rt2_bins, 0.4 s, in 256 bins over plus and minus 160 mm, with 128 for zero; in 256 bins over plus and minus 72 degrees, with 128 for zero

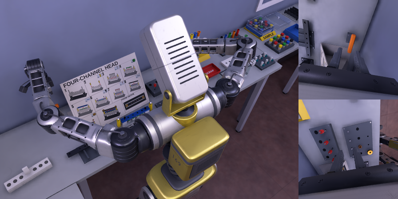R 408 -289 172, 0 0 -100, -100 -3 0, 27. L 581 351 200, -1 -1 -100, 100 3 -1, 34. Base. Camera -383 428 1216, 54 -37 -76, -53 -84 3

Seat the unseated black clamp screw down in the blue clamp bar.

0 128 128 128 128 128 128 193 134 129 94 128 128 128 176 128 128 128
